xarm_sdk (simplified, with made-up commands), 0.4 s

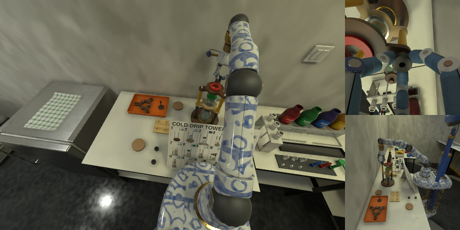R 652 -17 323, 0 0 -100, 73 -68 0, 22, tips 0 -19 146, 17 8 146, -16 9 146. Base. Head 8 53. Camera 14 162 775, 59 8 -80, 14 -99 0
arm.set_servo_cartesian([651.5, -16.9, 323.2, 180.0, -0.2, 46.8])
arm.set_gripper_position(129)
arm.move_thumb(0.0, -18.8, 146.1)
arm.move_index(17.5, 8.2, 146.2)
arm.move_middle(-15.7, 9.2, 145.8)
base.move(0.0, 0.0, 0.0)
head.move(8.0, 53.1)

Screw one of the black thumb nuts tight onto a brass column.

arm.set_servo_cartesian([650.6, -17.1, 321.9, 180.1, 0.3, -4.0])
arm.set_gripper_position(39)
arm.move_thumb(0.0, 0.2, 136.3)
arm.move_index(-2.6, -4.6, 134.2)
arm.move_middle(0.8, -5.8, 134.1)
base.move(-0.1, 0.0, 0.0)
